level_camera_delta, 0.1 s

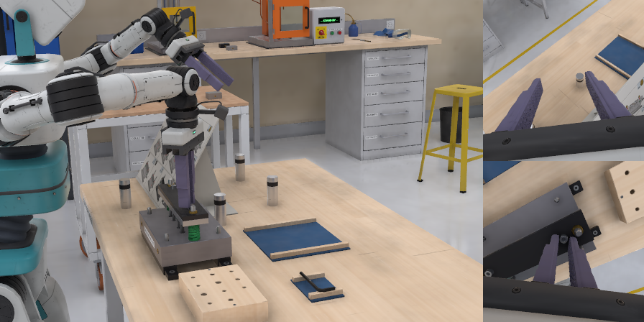R -131 491 1475, 0 100 1, -28 1 -96, 17. L -58 315 1952, 72 64 -26, -34 0 -94, 72. Base. Camera 636, -1 27 96, 100 3 0

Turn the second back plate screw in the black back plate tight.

R500500499499470500483 L500500500500500500500 B500500500
